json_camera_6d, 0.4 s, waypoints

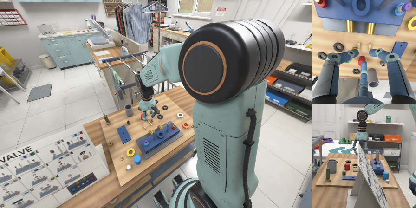R -46 76 640, 1 73 69, -99 10 -10, 31, tips 0 -23 146, 20 11 147, -21 12 147. Base. Camera 634, 0 -72 -69
{"arm": {"position": [-0.046, 0.076, 0.640], "rotation": [0.140, 0.679, -0.720, -0.990, 0.103, -0.095], "gripper": 0.031, "thumb": [0.000, -0.023, 0.146], "index": [0.020, 0.011, 0.147], "middle": [-0.021, 0.012, 0.147]}, "base": [0.000, 0.000, 0.000]}

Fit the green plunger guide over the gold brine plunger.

{"arm": {"position": [-0.038, 0.040, 0.794], "rotation": [0.221, 0.675, -0.704, -0.975, 0.157, -0.156], "gripper": 0.031, "thumb": [0.000, -0.023, 0.146], "index": [0.020, 0.012, 0.146], "middle": [-0.021, 0.012, 0.147]}, "base": [0.000, 0.000, 0.000]}
